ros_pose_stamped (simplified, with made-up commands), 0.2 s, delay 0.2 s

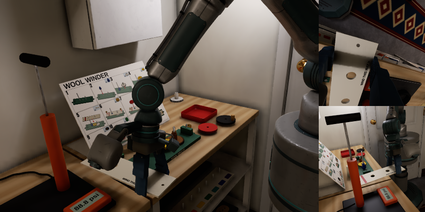R 300 528 76, -4 22 -97, -16 96 22, 84. Base. Camera -129 870 517, 66 -65 -37, -71 -70 -6
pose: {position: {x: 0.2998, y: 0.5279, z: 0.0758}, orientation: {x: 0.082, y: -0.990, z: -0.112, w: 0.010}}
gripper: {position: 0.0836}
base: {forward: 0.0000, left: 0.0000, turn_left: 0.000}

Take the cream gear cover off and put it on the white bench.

pose: {position: {x: 0.2950, y: 0.5441, z: 0.0151}, orientation: {x: 0.032, y: -0.993, z: -0.114, w: 0.003}}
gripper: {position: 0.0716}
base: {forward: 0.0002, left: 0.0000, turn_left: 0.000}
